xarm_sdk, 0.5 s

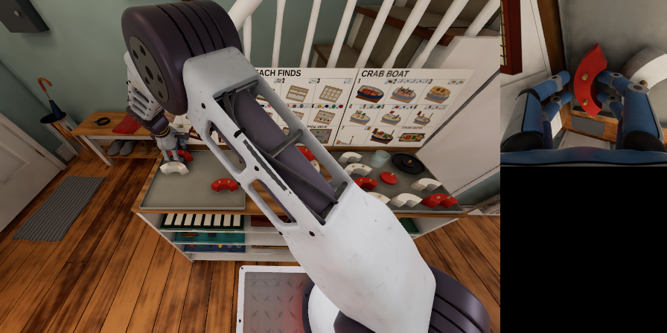R 815 511 36, 27 0 -96, -96 -2 -27, 39, tips 18 -27 147, 18 28 147, -18 28 147, -18 -27 147. Base. Camera 292 191 552, 66 1 -76, 2 -100 0
arm.set_servo_cartesian([814.7, 511.4, 36.1, -164.2, -0.2, -89.0])
arm.set_gripper_position(261)
arm.move_thumb(18.2, -27.2, 146.8)
arm.move_index(18.4, 27.5, 146.8)
arm.move_middle(-18.4, 28.2, 146.8)
arm.move_ring(-18.4, -27.5, 147.0)
base.move(0.0, 0.0, 0.0)

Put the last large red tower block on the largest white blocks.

arm.set_servo_cartesian([814.7, 511.4, 28.9, -164.1, -0.2, -89.0])
arm.set_gripper_position(97)
arm.move_thumb(18.1, -19.0, 146.0)
arm.move_index(18.4, 17.7, 145.5)
arm.move_middle(-18.4, 22.6, 145.8)
arm.move_ring(-18.4, -15.1, 145.6)
base.move(0.0, -0.1, 0.0)
